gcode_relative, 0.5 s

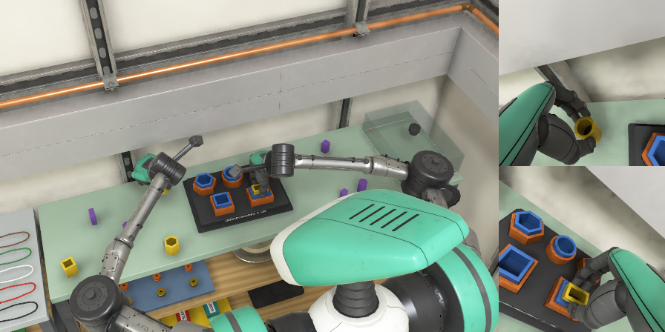R 584 -19 887, 2 1 -100, 100 -9 2, 21, tips 15 25 125, 24 61 126, 6 61 125, -10 43 56, -22 42 51. L 696 208 876, 17 -17 -97, -89 -44 -8, 26, tips 15 -25 124, 24 -66 125, 5 -65 125, -10 -41 57, -21 -40 52. Base. Camera -303 346 1975, 64 -24 -73, -36 -93 0

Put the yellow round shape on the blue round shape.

T1 G91 G1 X-9.4 Y-42.3 Z20.6 A0.0 B0.0 C0.5 S38.7
T1 M100 (thumb) -0.2 -7.0 -0.4
T1 M100 (index) 0.1 11.0 -0.4
T1 M100 (middle) 0.0 9.9 0.0
T1 M100 (ring) 0.2 -2.5 6.0
T1 M100 (little) 0.1 -1.6 4.8
T2 G91 G1 X-34.7 Y-83.6 Z46.3 A0.8 B0.6 C-17.9 S11.3
T2 M100 (ring) 0.3 -1.7 -0.8
T2 M100 (little) -0.4 -1.0 -0.7
